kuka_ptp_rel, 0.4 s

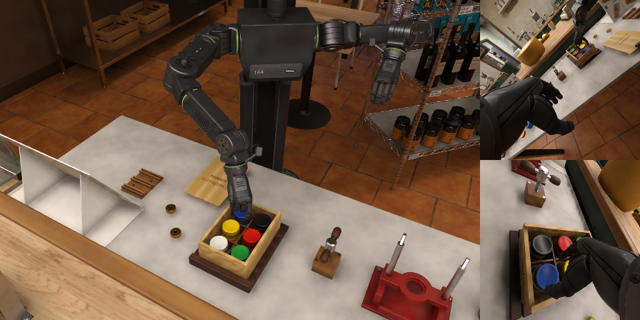R joints 94 29 -111 67 -93 50 -148, 660 -167 873, -18 -2 -98, 97 18 -18, 35, tips 12 6 105, 13 71 106, 6 37 56, -8 35 49, -18 34 45. L joints 128 84 -104 127 99 -69 13, 419 270 1077, 2 -1 -100, -84 54 -2, 46, tips 13 -12 105, 17 -72 105, 3 -70 105, -10 -70 102, -23 -71 92. Torso joints 672. Base. Camera 1451 -249 1712, -77 7 -64, 8 100 1

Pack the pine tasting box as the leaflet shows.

R: PTP_REL {A1 11.41, A2 13.60, A3 -2.02, A4 21.04, A5 -2.70, A6 3.96, A7 6.84}
R: GRIP(34.3)
R: SET_middle({middle_x 0.0, middle_y 0.5, middle_z 3.7})
R: SET_ring({ring_x 0.1, ring_y 0.1, ring_z 3.3})
R: SET_little({little_x -0.2, little_y -0.3, little_z 2.2})
L: PTP_REL {A1 -5.48, A2 -12.97, A3 -3.96, A4 9.22, A5 -17.55, A6 10.68, A7 23.28}
L: GRIP(29.1)
L: SET_thumb({thumb_x -0.1, thumb_y -1.0, thumb_z 0.0})
L: SET_index({index_x 0.0, index_y 5.8, index_z 0.2})
L: SET_middle({middle_x 0.0, middle_y 5.5, middle_z 0.1})
L: SET_ring({ring_x 0.0, ring_y 6.4, ring_z 0.1})
L: SET_little({little_x 0.0, little_y 4.1, little_z 0.0})
